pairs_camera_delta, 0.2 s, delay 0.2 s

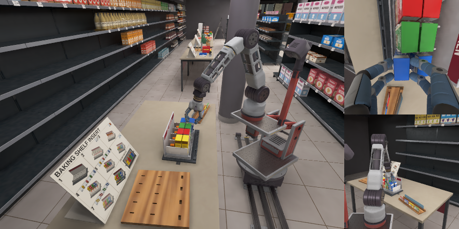R 134 37 1178, -17 84 52, -97 -23 6, 35, tips 18 -25 147, 18 26 146, -18 25 146, -18 -26 146. Base. Camera 747, -4 -87 -49

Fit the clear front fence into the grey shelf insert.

position x=-3 y=-20 z=-6 grip=+12 thumb thumb_x=+0 thumb_y=-6 thumb_z=+0 index index_x=+0 index_y=+6 index_z=+0 middle middle_x=+0 middle_y=+7 middle_z=+0 ring ring_x=+0 ring_y=-6 ring_z=+0 | base forward=+0 left=+0 turn_left=+0.0
